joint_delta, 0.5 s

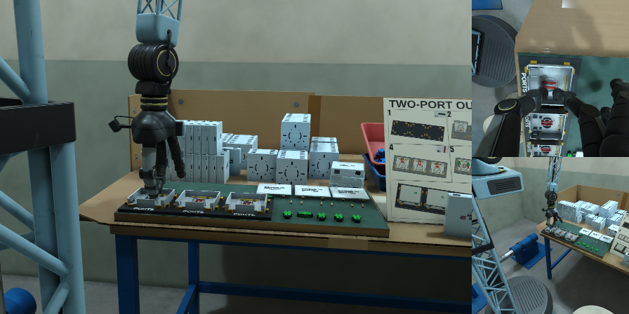R joints -17 72 6 117 29 -10 -30, 482 183 64, 0 1 -100, 93 36 0, 7, tips 0 -16 176, 30 113 166, 0 14 178, -30 113 166. Torso joints 798. Base. Camera -257 -421 339, 86 46 -21, 47 -88 1

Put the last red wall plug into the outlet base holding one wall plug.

R502507501496498497500494t500502499i500500500m500496498r500500500
